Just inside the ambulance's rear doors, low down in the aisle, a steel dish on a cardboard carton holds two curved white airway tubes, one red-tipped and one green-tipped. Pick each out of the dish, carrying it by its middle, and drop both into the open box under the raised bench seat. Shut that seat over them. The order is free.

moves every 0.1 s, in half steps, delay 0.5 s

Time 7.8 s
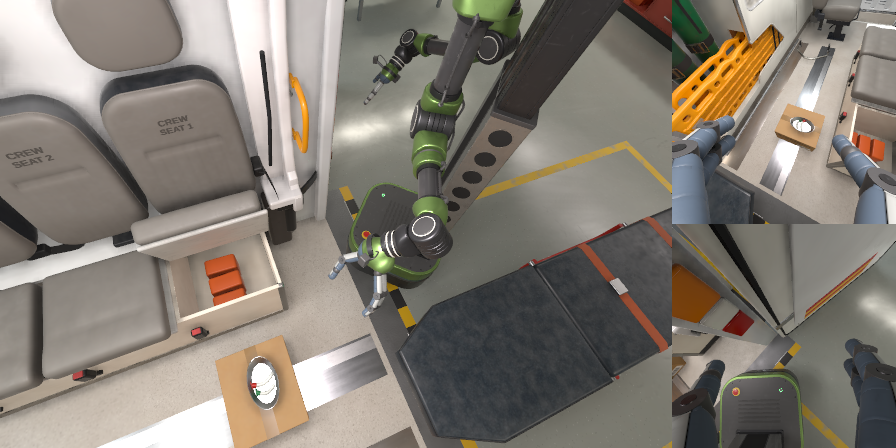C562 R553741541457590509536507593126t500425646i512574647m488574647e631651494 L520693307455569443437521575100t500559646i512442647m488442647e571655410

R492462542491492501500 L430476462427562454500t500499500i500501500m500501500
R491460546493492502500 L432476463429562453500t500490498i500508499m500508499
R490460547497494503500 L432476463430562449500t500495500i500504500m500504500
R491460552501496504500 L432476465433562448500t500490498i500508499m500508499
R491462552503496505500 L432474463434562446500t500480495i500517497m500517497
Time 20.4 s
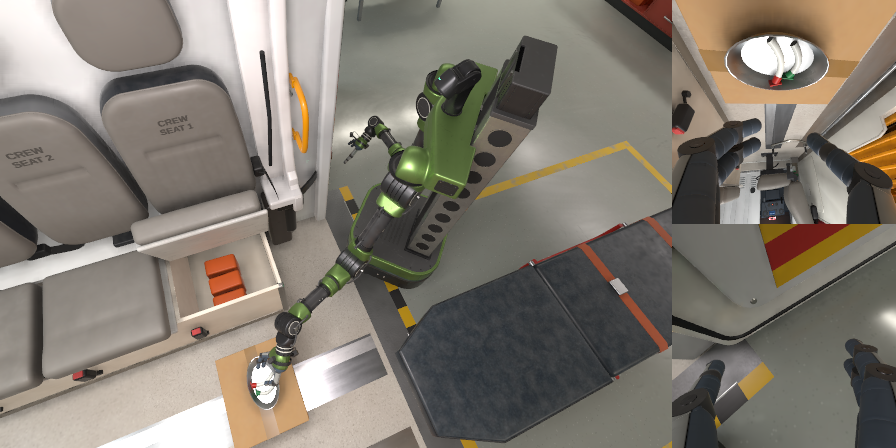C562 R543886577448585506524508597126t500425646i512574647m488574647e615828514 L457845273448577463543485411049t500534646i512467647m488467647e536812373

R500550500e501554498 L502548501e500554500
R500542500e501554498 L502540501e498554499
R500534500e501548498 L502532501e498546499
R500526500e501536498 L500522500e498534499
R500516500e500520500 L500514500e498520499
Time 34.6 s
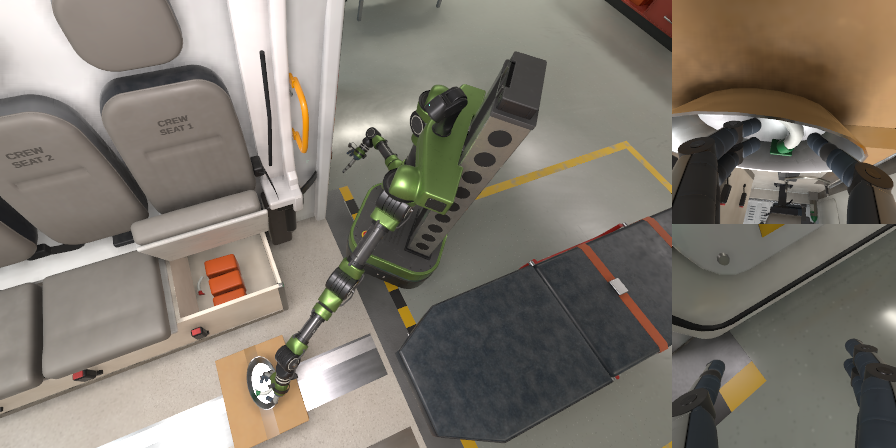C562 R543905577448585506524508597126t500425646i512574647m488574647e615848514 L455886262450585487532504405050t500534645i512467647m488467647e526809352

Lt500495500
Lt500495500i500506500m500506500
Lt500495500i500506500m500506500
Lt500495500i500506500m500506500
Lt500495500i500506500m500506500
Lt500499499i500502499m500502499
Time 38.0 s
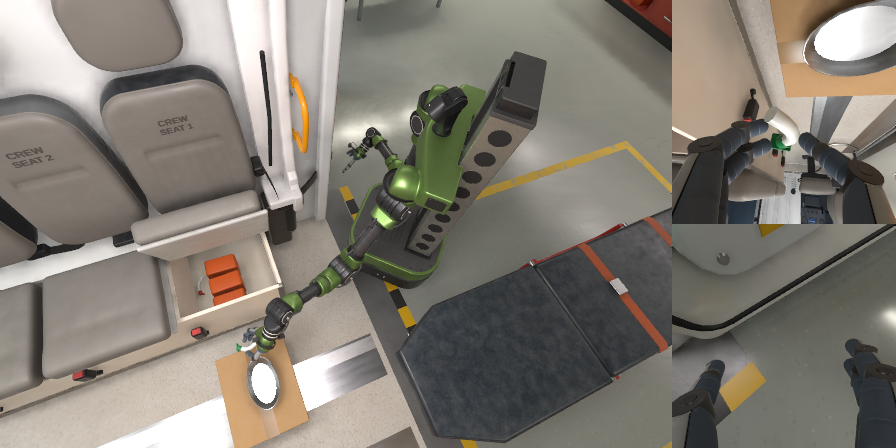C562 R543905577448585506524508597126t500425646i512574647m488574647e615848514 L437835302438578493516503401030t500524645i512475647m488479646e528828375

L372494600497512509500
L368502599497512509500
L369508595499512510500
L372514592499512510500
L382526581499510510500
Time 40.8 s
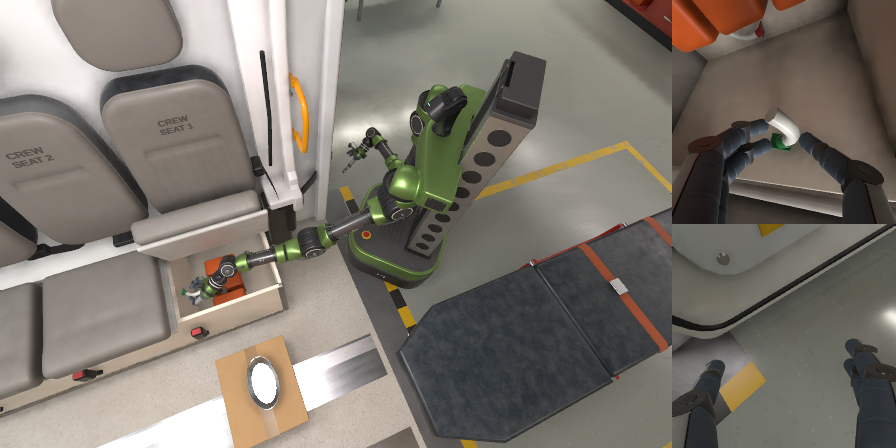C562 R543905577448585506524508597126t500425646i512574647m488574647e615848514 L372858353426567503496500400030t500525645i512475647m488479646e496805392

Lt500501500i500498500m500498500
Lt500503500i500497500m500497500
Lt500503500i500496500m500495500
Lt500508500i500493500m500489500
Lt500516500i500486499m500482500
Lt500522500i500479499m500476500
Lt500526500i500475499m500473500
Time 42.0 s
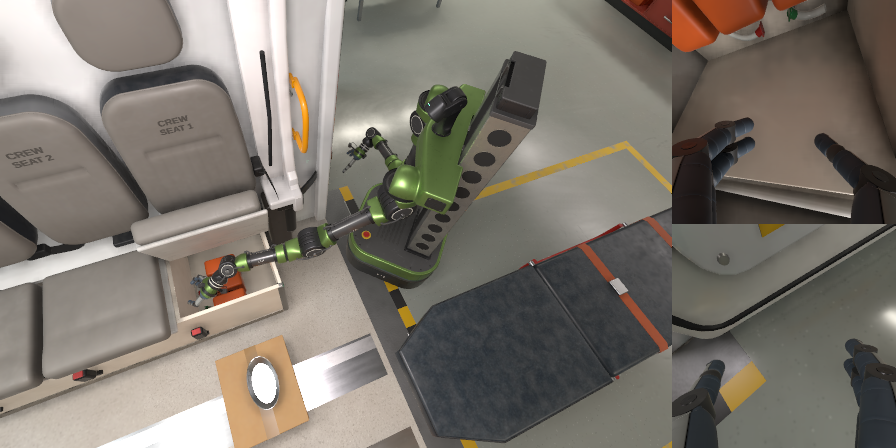C562 R543905577448585506524508597126t500425646i512574647m488574647e615848514 L372858353426567503496500400082t500550646i512451647m488452647e496805392

Li500498500
hold
L504490499499500504500
L511478499497500509500
L525458500496498520500
L540434501494498532500
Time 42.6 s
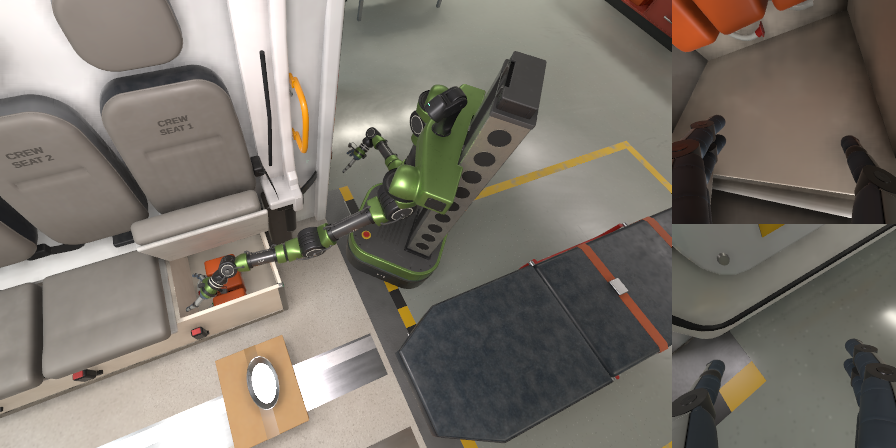C562 R543905577448585506524508597126t500425646i512574647m488574647e615848514 L372858353426567503496500400126t500573646i512428646m488428647e496805392

L556406502500494544500
L571384503511488556500
L579376503529482565500
L584380501551476570500
L586392501570474570500
L589406500587472569500
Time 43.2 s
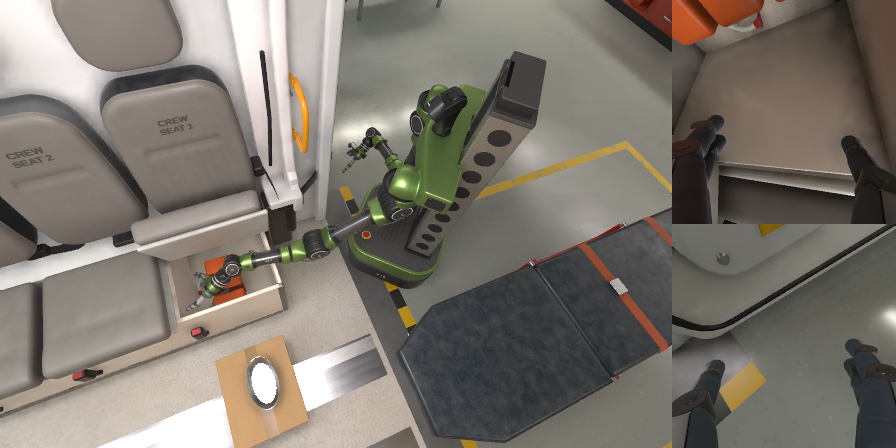C562 R543905577448585506524508597126t500425646i512574647m488574647e615848514 L375851353419558501497497400126t500573646i512428647m488428647e506819394

L592420503595474568500
L594428502601474565500
L598434503602476561500
L600434504604478560500
L600434504605480558500
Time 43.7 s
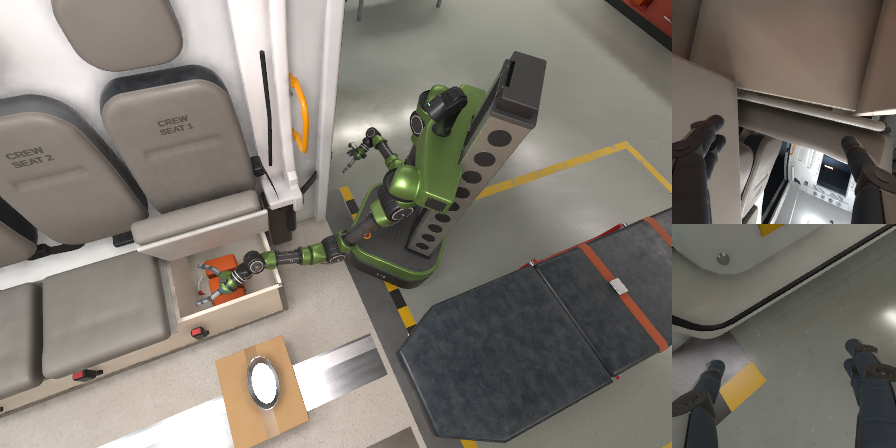C562 R543905577448585506524508597126t500425646i512574647m488574647e615848514 L390827353402518497507526404126t500573646i512428647m488428647e525834398

L602432505607482557500
L599428506608484555500
L595422506611486554500
L585412510611490552500
L575400510611492552500
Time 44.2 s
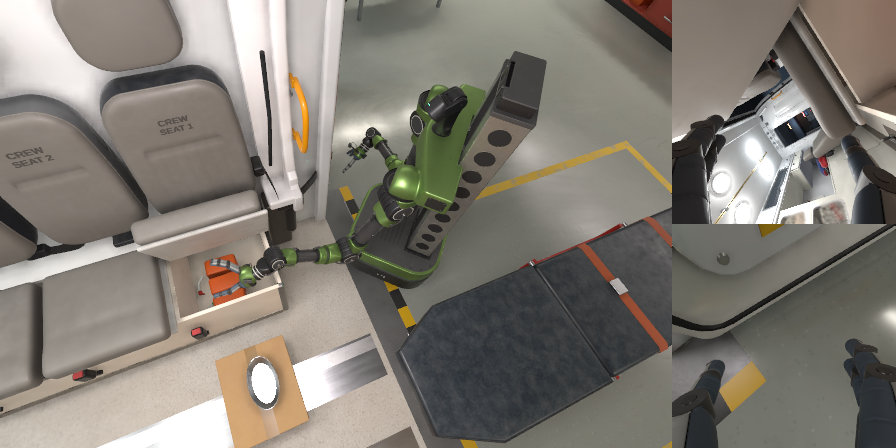C562 R543905577448585506524508597126t500425646i512574647m488574647e615848514 L410812354404482478496584445126t500573646i512428647m488428647e540842402

L565388513610498549500
L554374516611502548500
L546366522612508544500
L538358532613514540500
L528360547612522531500
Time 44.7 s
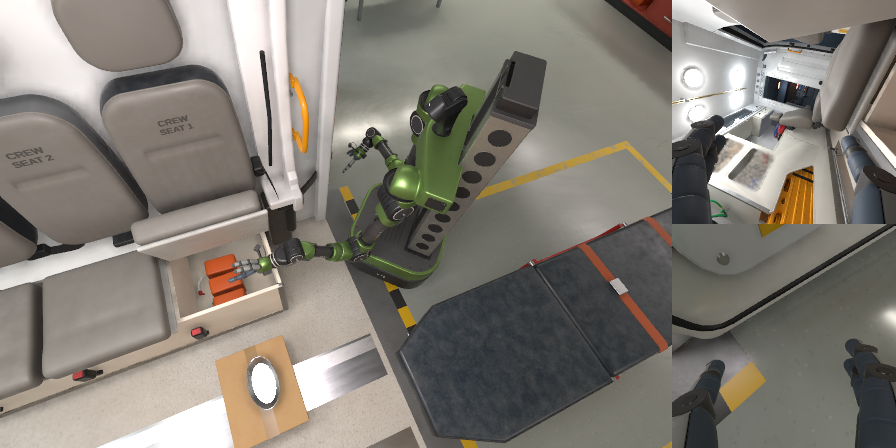C562 R543905577448585506524508597126t500425646i512574647m488574647e615848514 L429797355417475450463592515126t500573646i512428647m488428647e547845404

L518364567611530520500
L506380578602536509500
L495400583592538497500
L490426575575534491500
L489450559554528489500
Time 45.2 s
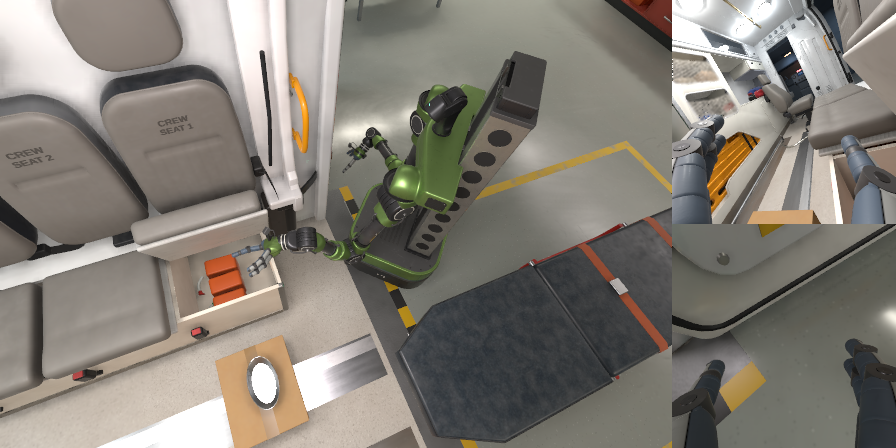C562 R543905577448585506524508597126t500425646i512574647m488574647e615848514 L439772358421494440443540571126t500573646i512428647m488428647e534839396

L491470539535520491500
hold
hold
hold
L502498501502500501500
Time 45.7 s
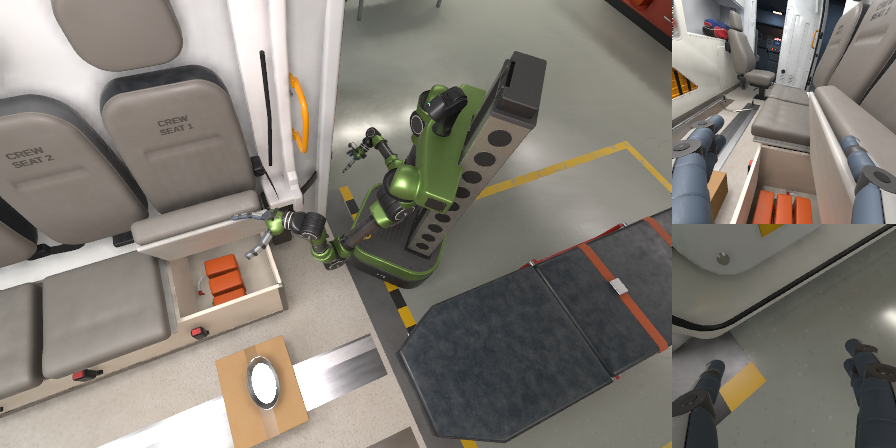C562 R543905577448585506524508597126t500425646i512574647m488574647e615848514 L438751374409524465461483590126t500573646i512428647m488428647e514823385

hold
hold
L498500506503502497500
L492500510507504492500
L485500520515508486500
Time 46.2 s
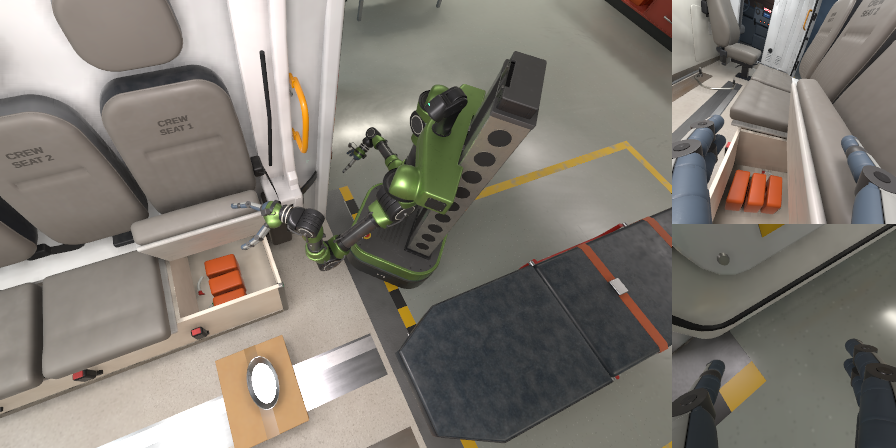C562 R543905577448585506524508597126t500425646i512574647m488574647e615848514 L437749378408531475466473590126t500573646i512428647m488428647e511820384

L480498529522512480500
L473498535528516473500
L470500539531518470500
L470500540532518467500
L472500539532518467500
L473498537531516464500
L474500533529516463500
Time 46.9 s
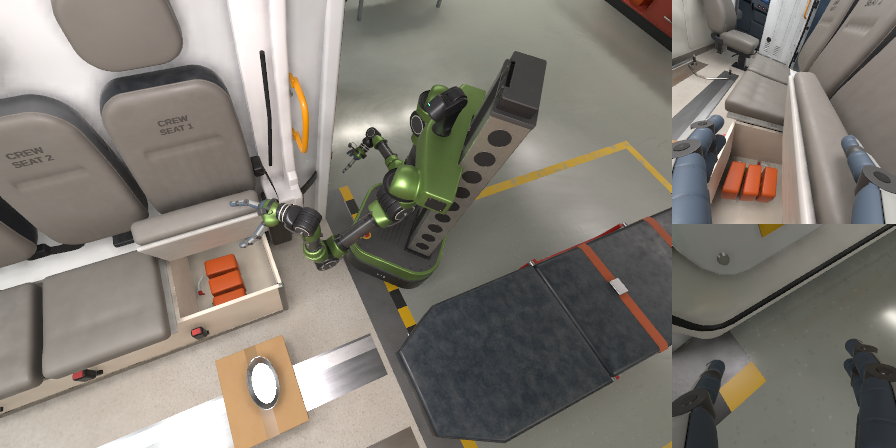C562 R543905577448585506524508597126t500425646i512574647m488574647e615848514 L435749381410540482468468589126t500573646i512428647m488428647e507815383

L472502533527516465500
L473508531524514466500
L470522528520510473500
L467536523515508482500
L465554516509504491500
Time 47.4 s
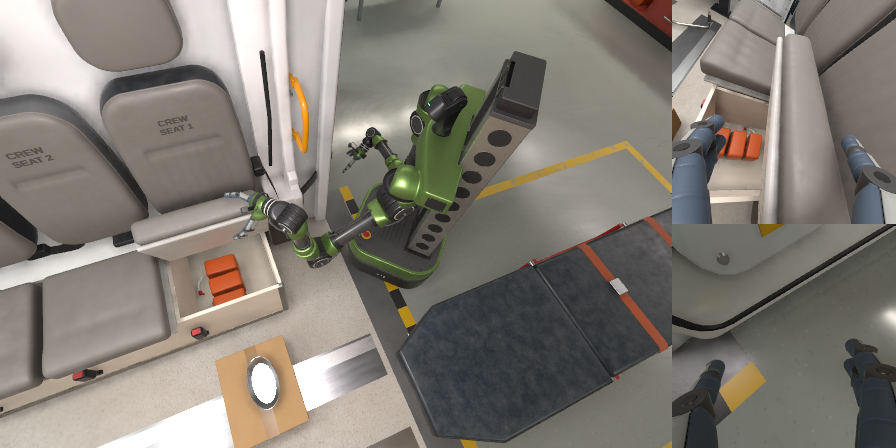C562 R543905577448585506524508597126t500425646i512574647m488574647e615848514 L429750389421562504470456585126t500573646i512428647m488428647e499805382

L466564506
L479564487508500501500
L492560466515500505500
L512552439522500510500
L529552415530500512500
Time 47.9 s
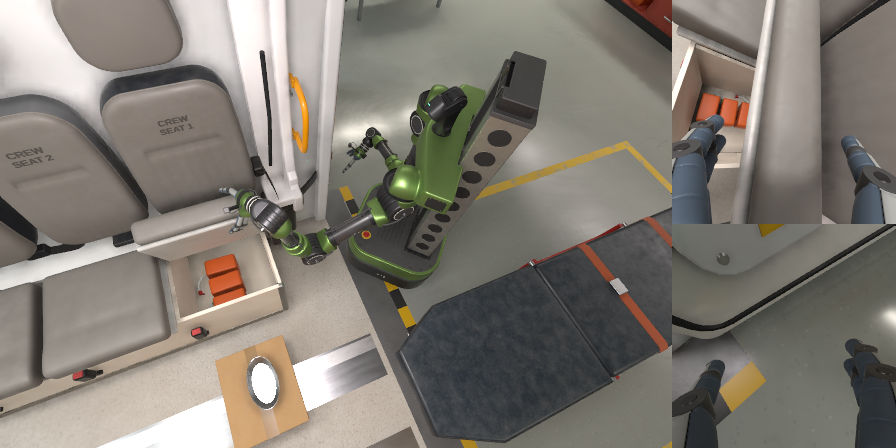C562 R543905577448585506524508597126t500425646i512574647m488574647e615848514 L422755395436574520467450580126t500573646i512428647m488428647e496801383

L536558398534500513500t500491504
L540564393535498514500t500488506
L539570397534498513500t500485506
L537578401534498513500t500483507
L536584406532500511500t500482507
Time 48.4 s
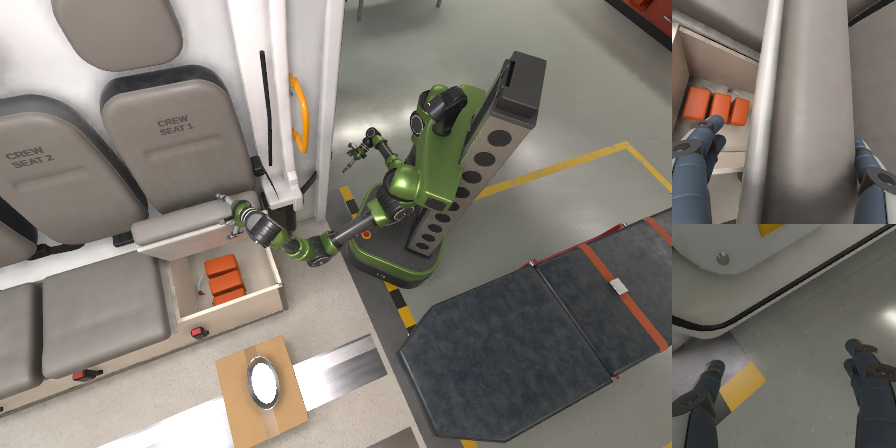C562 R544905577447585506524508597126t500425646i512574647m488574647e615848514 L420766391435570528469442575126t500582642i512428647m488428647e505811380

L534590412528500510500t500482507
L530596417525500508500t500481507
R500500500 L528600423521498507500t500481507
L525606430518498504500t500482506
R500500500 L522608440514500503500t500483506
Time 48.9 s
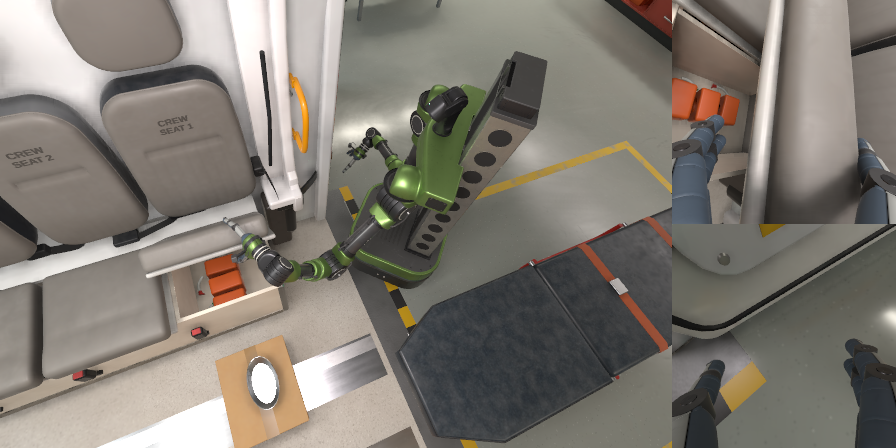C562 R543905577447585506524508597126t500425646i512574647m488574647e615848514 L428776371427553543477422558126t500580642i512428647m488428647e522823373

L527598439515500507500t500501500
L527598444515500507500t500510497
R500500500 L523600449515498507500t500512496
L519598456515500505500
L516590465513500504500t500504498
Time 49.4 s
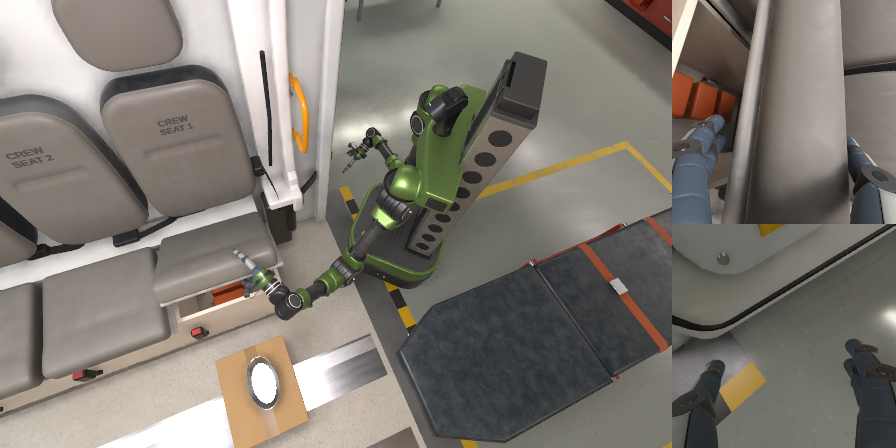C562 R544905577448585506524508597126t500425646i512574647m488574647e615848514 L434795355425540552482411542117t500562649i512428647m488427646e533830373

L513580473511500504500t500502499
L511568480509498505500
L509558486509498505500
L506550489508500503500m500503501
L504540493506500502500i500501500
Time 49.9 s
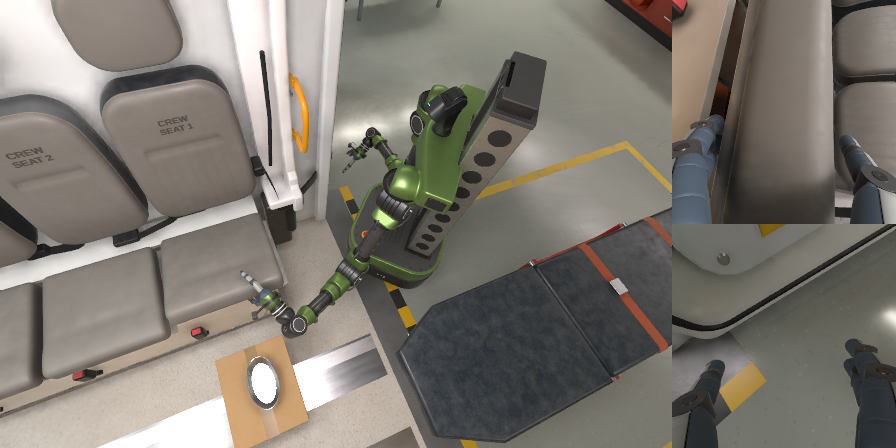C562 R543905577448585506524508597126t500425646i512574647m488574647e615848514 L438815345423530556487406532126t500572646i512428647m488427646e538832372

L504530495504500501500
L503522497m500501500
hold
Lm500499500
hold
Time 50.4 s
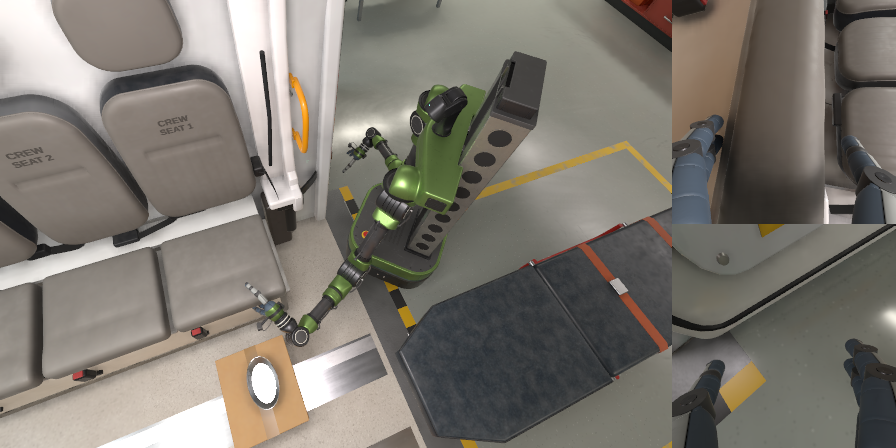C562 R543905577448585506524508597126t500425646i512574647m488574647e615848514 L440829341422524558490404525126t500573645i512427647m488427646e539832372

hold
hold
hold
hold
L500500500
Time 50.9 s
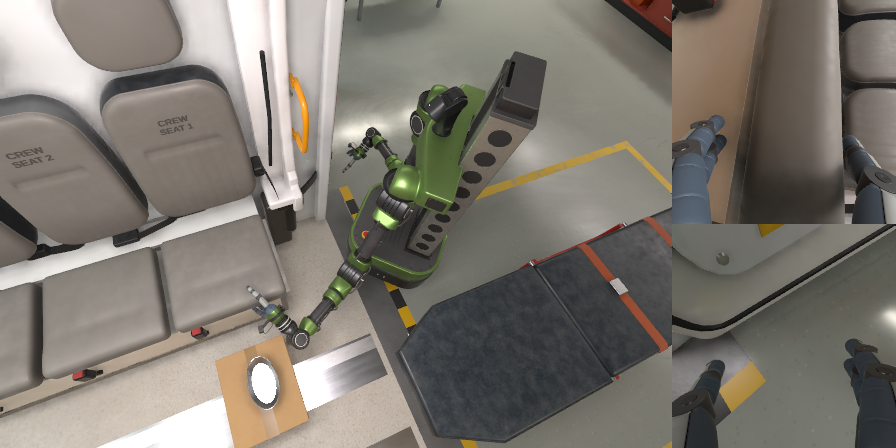C562 R543905577448585506524508597126t500425646i512574647m488574647e615848514 L440832340422523558490404524126t500573645i512428647m488428647e539832371

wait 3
L504494495t500502500i500498500m500498500
L507492485
L515488469
L523486451
L534484431
L542480419
L551472416
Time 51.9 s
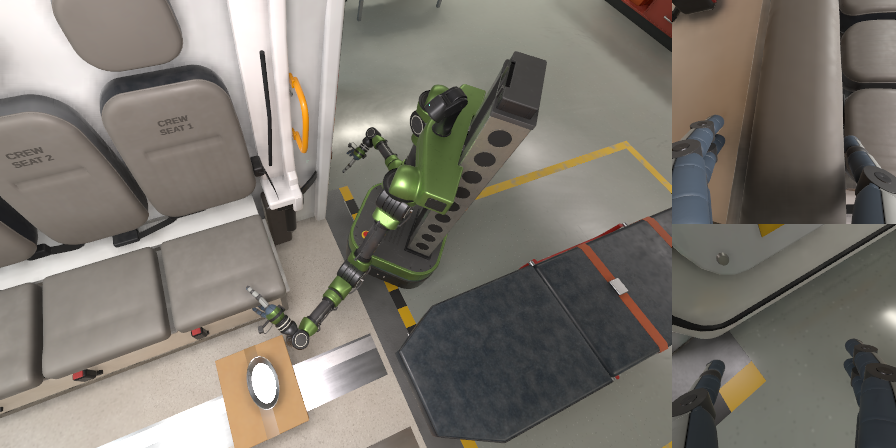C562 R543905577448585506524508597126t500425646i512574647m488574647e615848514 L440832340422523558490404524126t500574645i512426647m488426647e539832371

L559462418
L565454427
L563452437
L554458453
L539468467
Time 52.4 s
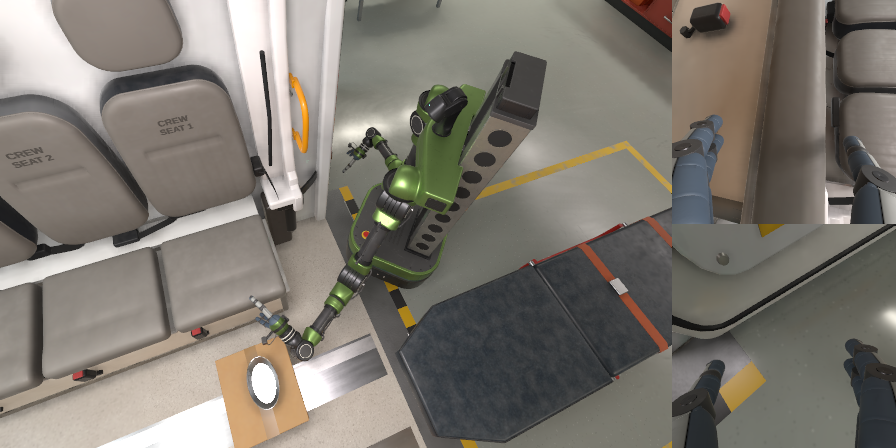C562 R543905577448585506524508597126t500425646i512574647m488574647e615848514 L447830327422523558490403524126t500575645i512426647m488426647e539826362

L523480480
hold
hold
hold
hold
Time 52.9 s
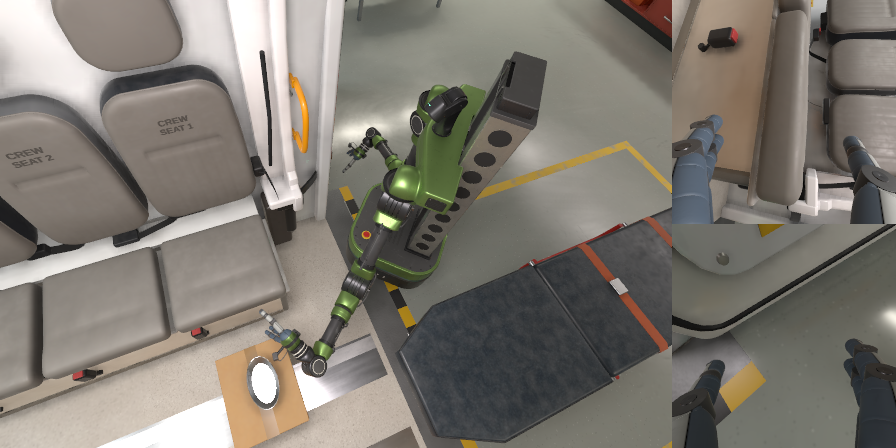C562 R543905577448585506524508597126t500425646i512574647m488574647e615848514 L458821315422523558490404524126t500575645i512426647m488426647e543822355

hold
hold
hold
hold
hold
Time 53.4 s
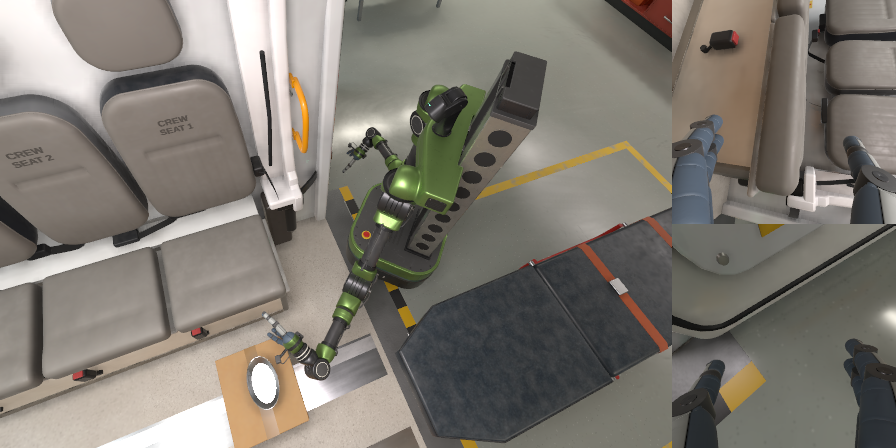C562 R543905577448585506524508597126t500425646i512574647m488574647e615848514 L459820313422523558490404524126t500575645i512426647m488426647e543822354

hold
hold
hold
hold
hold
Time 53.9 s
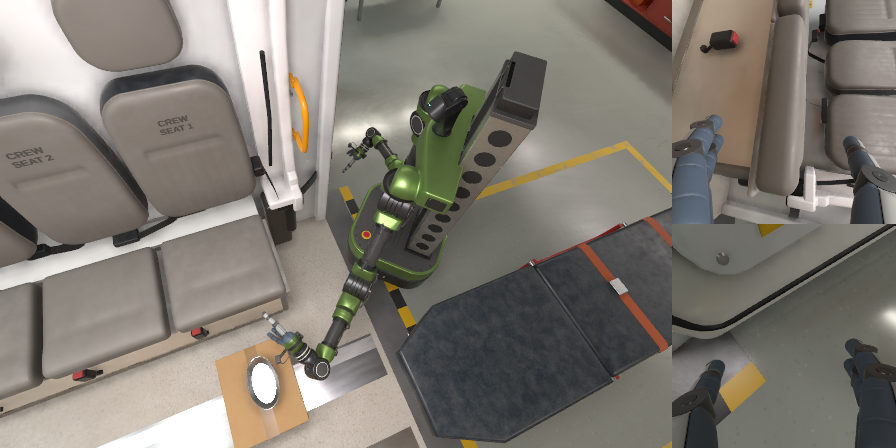C562 R543905577448585506524508597126t500425646i512574647m488574647e615848514 L459820313422523558490404524126t500575645i512426647m488426647e543822354

done
